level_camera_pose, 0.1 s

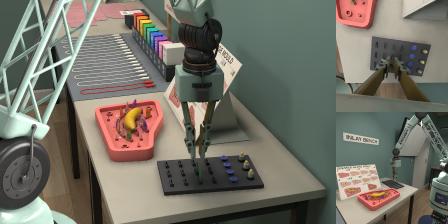R 82 759 1384, 0 100 0, 99 0 13, 14. Base. Camera 1653, 0 42 91, 100 0 0
R521690596500600500599500513014 B500500500

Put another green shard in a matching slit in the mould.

R521692596500600500599500514015
